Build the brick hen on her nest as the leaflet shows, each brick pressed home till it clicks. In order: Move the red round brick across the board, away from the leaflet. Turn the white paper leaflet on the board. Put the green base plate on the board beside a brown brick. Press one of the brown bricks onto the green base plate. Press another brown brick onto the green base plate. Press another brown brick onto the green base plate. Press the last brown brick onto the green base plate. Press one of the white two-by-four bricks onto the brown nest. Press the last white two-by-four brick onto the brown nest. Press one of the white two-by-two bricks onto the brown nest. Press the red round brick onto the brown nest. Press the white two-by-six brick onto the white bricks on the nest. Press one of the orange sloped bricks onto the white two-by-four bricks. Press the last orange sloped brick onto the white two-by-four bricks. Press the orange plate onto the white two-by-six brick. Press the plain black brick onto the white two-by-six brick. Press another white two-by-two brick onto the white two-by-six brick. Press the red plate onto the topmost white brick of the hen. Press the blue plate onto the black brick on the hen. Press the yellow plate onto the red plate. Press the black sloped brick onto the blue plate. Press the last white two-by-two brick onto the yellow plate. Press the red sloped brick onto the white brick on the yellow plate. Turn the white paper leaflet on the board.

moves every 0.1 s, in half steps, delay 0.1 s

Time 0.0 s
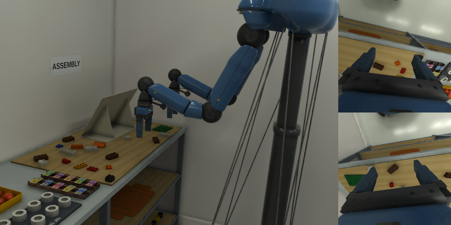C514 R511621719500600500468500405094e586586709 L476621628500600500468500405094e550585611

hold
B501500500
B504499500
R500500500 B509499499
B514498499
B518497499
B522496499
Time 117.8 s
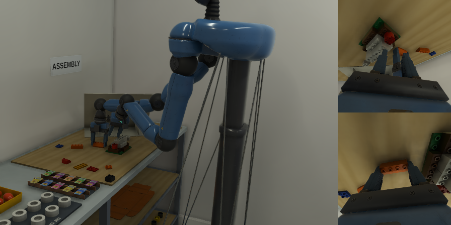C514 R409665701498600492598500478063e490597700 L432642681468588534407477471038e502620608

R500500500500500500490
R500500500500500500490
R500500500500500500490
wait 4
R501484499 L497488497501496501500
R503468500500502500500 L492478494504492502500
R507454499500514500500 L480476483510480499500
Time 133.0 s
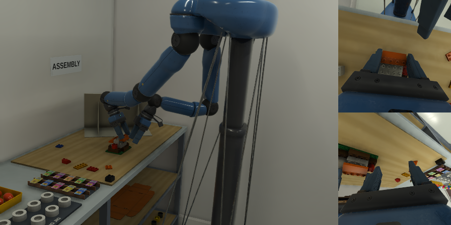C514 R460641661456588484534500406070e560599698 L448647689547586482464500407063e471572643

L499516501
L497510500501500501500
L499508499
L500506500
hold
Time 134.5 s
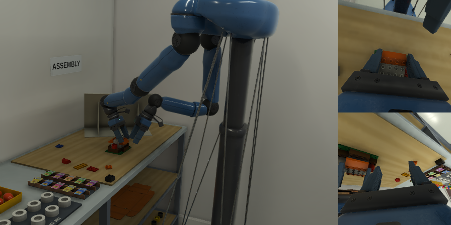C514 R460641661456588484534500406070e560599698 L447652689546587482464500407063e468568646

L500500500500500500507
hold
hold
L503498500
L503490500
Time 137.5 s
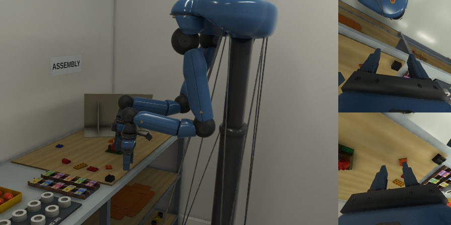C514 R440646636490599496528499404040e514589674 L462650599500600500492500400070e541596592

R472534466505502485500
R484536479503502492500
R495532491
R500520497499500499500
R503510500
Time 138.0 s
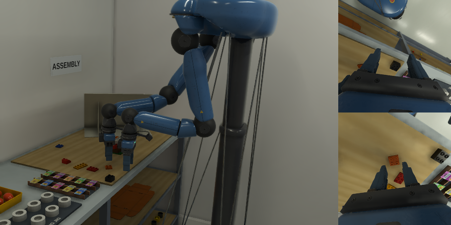C514 R435655629500600501526500403040e502579667 L461651598499600500492500400070e541596592

hold
hold
hold
R499512501
R500524503
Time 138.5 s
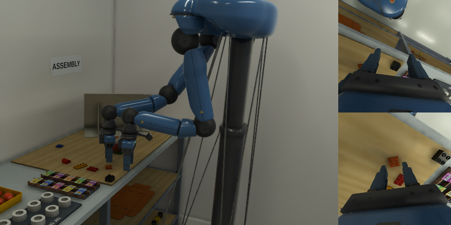C514 R435657629500600500526500404040e502579667 L461651599499600500492500400070e541596592

R501528504501498501500
R501528504
R501522501
R500516500
R500510500
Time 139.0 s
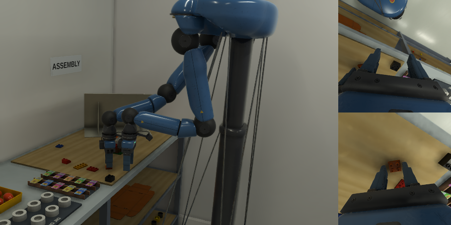C514 R435664629500600500527500404040e500577666 L461651599499600500492500400070e541596592

R500506500
hold
hold
R500500500500500500460
hold
hold
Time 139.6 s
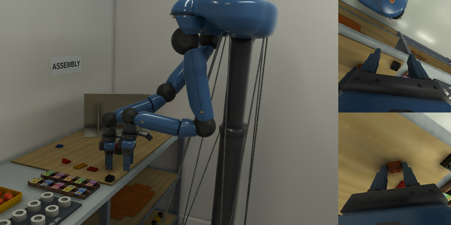C514 R435665629500600500527500404039e500577665 L461651599499600500492500400070e541596592

hold
hold
hold
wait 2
R501486501
R501470504
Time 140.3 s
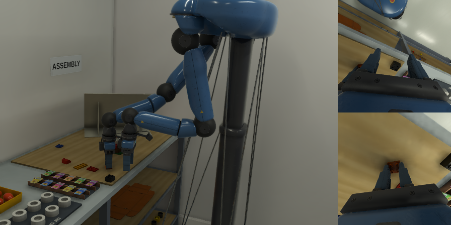C514 R435664629500600500527500404025e500577666 L461651599500600500492500400070e541596592

R500450518500506500500
R504436537500512500500
R506442561500518500500
R507454583500522500500
R507466595500524500500
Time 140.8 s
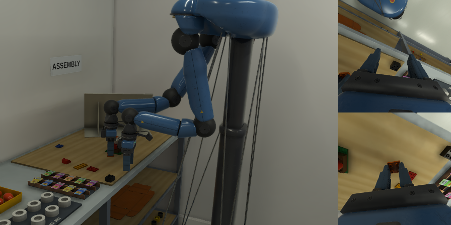C514 R436648645499600500512500401025e509586675 L461650599499600500492500400070e541596592

R509474597501526499500
R509480600501528499500
R509484600500528500500
R509488600500528500500
R507490598501528499500
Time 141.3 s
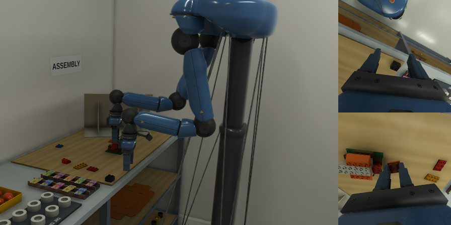C514 R438644670499600500489500401025e516592687 L461651599499600500492500400070e541596592

R507494598501528499500
R509498594500526500500
R507502580500522500500
R506508564501516499500
R503512540503510500500
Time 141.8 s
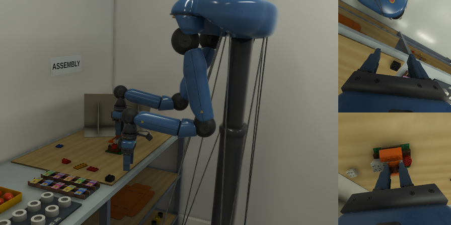C514 R440644693500600500467500406025e519593695 L461650599499600500492500400070e541596592

R502512520501506501500
R501508507
hold
hold
hold
R499502501
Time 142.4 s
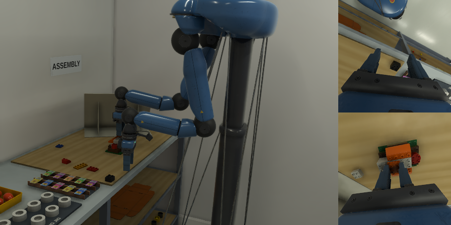C514 R440646696500600500464500407025e520594695 L461651599499600500492500400070e541596592

R497506503
R497506503
R499506499
hold
R500504500
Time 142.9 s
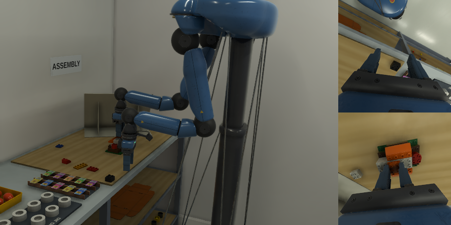C514 R439647696499600500464500407025e519594695 L461651599499600500492500400070e541596592

R501504501
R500504500
R500508500
R500512500
R503514500500500497500
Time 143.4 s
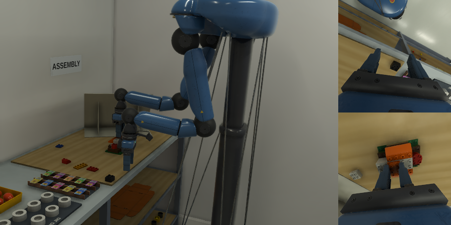C514 R439648696499600500464500407025e519593695 L462650599499600500492500400070e541596592

R503516500
R503514500
hold
hold
R501506501
R500500500500500500510
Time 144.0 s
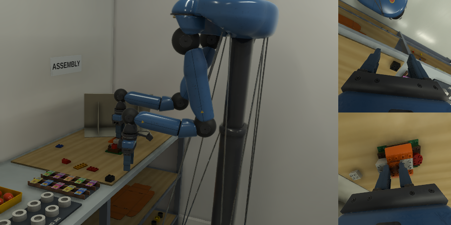C514 R439649696500600500464500407025e519593695 L462651599499600500492500400070e541596592

R500500500500500500507
hold
hold
hold
R500498500
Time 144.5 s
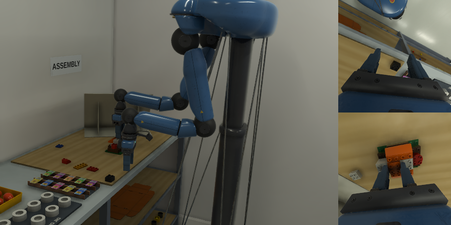C514 R439649696500600500464500407032e519593695 L461650599499600500492500400070e541596592

R500496500 L497500500500502500476
R500488500 L486500499500508500500
R503476503 L472500496500516500500
R506462519 L448500493500532500500
R512456535 L430502490500544500500
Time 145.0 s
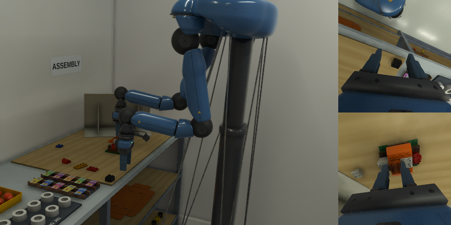C514 R440642699500600500464500407032e519594696 L453651597499600500474500403046e535598593

R516466545 L431510492500542500500
R514482546 L444518494500534500500
R512496535 L465520497499520501500
R509504519 L486516499499508501500
R504506507 L499510499
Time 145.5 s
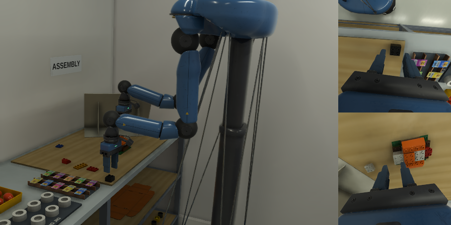C514 R443639708500600500464500407032e521594699 L442655596500600500454500411046e522600594

R501502501
L501500499500500500500
hold
L500502500500498500500
L499514501500490500500
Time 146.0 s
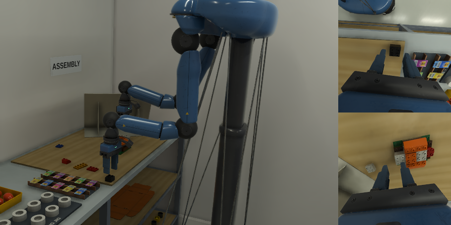C514 R443640708500600500464500407032e521594699 L442656596500600500454500411046e522600594

L499528501500484500500
L499534499500488500500
L499534499
L500526500500500500500
L500516500
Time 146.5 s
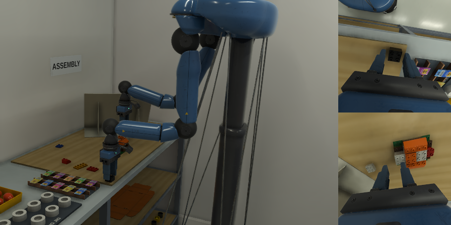C514 R443640708500600500464500407032e521594699 L442664596500600500461500408046e521600594

L500508500
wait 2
L500498500500500500460
L500500500500500500460
L500500500500500500460
hold
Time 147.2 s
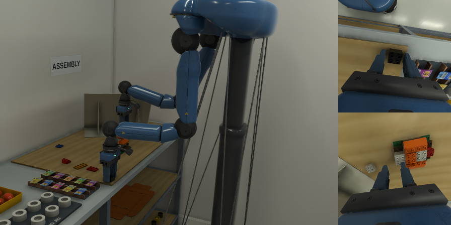C514 R443640708500600500464500407032e521594699 L442665596500600500461500408039e521600594

L500498500500500500469
hold
hold
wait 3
R499498514 L500488500
R498496531 L501476504500502500500
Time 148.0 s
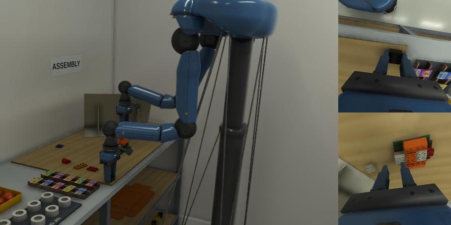C514 R443640708500600500464500407032e521594699 L442665596500600500461500408031e521600594

R498492558500502500500 L503468524500510500500
R497490581 L500464548500520500500
R495492596500502500500 L502464574500530500500
R495496596 L500466594501536499500
R495504582 L501470601501540499500
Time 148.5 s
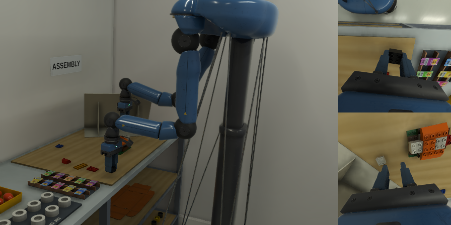C514 R442638728500600500463500407032e517592707 L442656609500600499445499417031e519600593

R496512565500502500500 L501474603503542500500
R499516538 L501478603503542500500
R499516514 L503480602500542500500
R500510503 L501480603500542500500
L500480605503542500500
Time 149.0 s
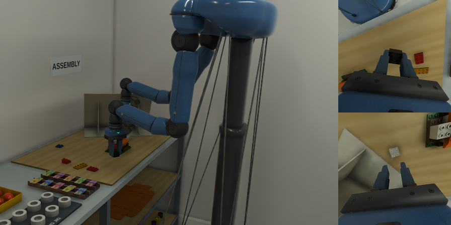C514 R441641740500600500462500407032e515590710 L442649637499600499417499444031e509600598

L501480606501544499500
R500498500 L503482605500544500500
L501482603501542501500
L501484603503542500500
L500484605501542499500
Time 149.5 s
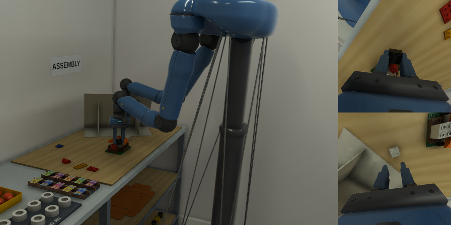C514 R441641740500600500462500407032e515590710 L442644666499600500402499483031e498596612

L500486605500542500500
L501494603500542500500
L501500601500542500500
L501506588500536500500
L500512569501528499500
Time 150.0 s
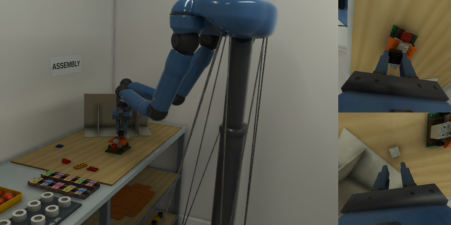C514 R441641740500600500462500407032e515590710 L442643697500600499403500526031e488587632

L500512545501520499500
L500506527501512501500
L502502511
hold
L500500497500500500500
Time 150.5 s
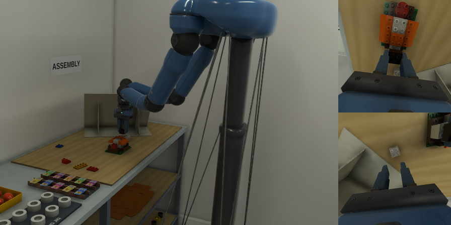C514 R441641740500600500462500407032e515590710 L442645704500600500407500536031e487584638

L499500499
L500502500
L500508497
L500514494
L500512494
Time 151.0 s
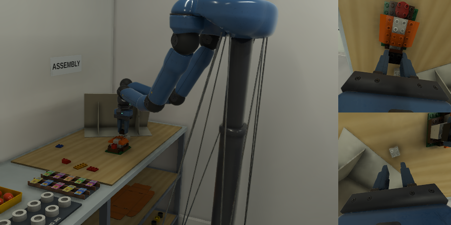C514 R441641740500600500462500407032e515590710 L442646704500600500407500536031e487584637

L500508497
L499506499
L499504499
L500504500
L500504500
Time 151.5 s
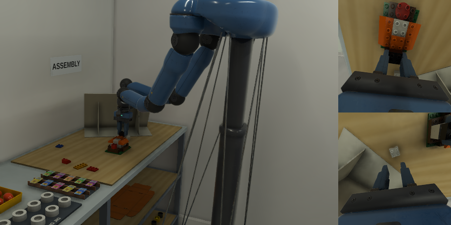C514 R441641740500600500462500407032e515590710 L442648703500600500407500536031e486584637

R500500500 L501506499
L501512499499500499500
L500516497
L500516497
L502516496
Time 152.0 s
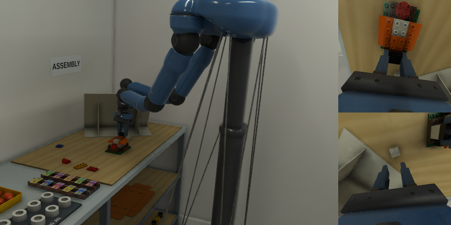C514 R441641740500600500462500407032e515590710 L442649703500600500407500536031e486583637

hold
hold
L501508499
L500502500500500500510
L500500500500500500507
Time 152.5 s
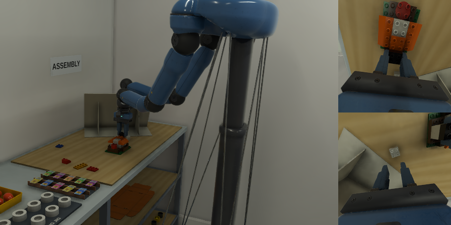C514 R441642740500600500462500407032e515590710 L442649703500600500407500536031e486584637

hold
hold
hold
hold
R501502499500498500514 L500498500
R507512493500492500500 L500486500
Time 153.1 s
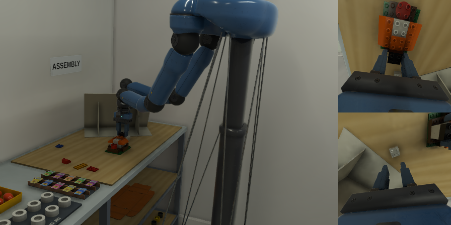C514 R441642740500600500463500407032e515590710 L442649703500600500407500536038e486584637

R515528490500484500500 L500470500
R518546487500480500500 L501456499
R518556487500482500500 L501448499
R512546492501488501500 L500456500
R504530496 L500472500
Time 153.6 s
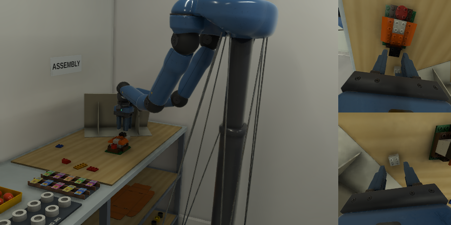C514 R445654737500600500477500403046e520593708 L442637703500600500407500536038e486584637

R501514499 L500488500
R500504500
hold
L500498500
R500502500
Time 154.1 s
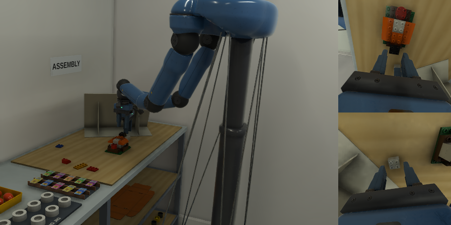C514 R445655737500600500477500403046e520593708 L442636703500600500407500536038e486584637

R499516501500502500500
R497530505499504499500
R498534504
R499532501
R500526500
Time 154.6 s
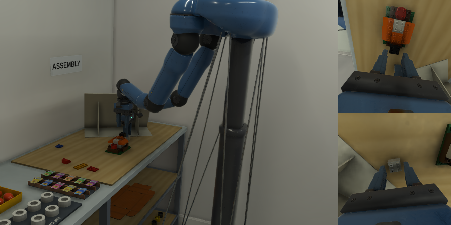C514 R445662738501600500475500403046e518592709 L442637703500600500407500536038e486584637

R500518500
R501508499
hold
R500500500501500501460
R500500500500500500460
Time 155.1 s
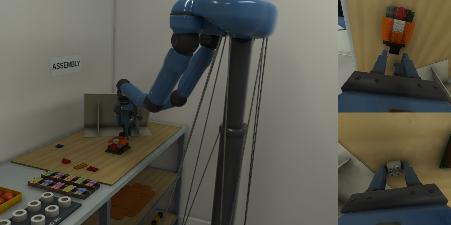C514 R445665738500600500475500403046e518592709 L442636703500600500407500536038e486584637

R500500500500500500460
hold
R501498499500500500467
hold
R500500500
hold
